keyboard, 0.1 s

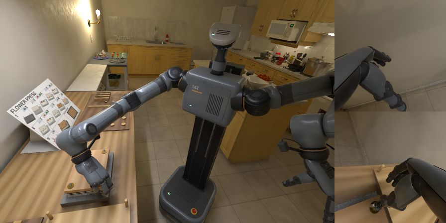R -209 585 362, 1 100 0, 80 -1 -60, 33, tips 21 23 123, 26 73 125, 6 73 125, -13 40 66. L 445 432 251, 0 100 1, -42 -1 91, 96, tips 17 13 122, 29 -106 123, 6 -107 125, -18 -107 121. Camera 1548, 4 53 85, 100 -8 0

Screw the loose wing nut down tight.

R> a6 w3 q1 x1
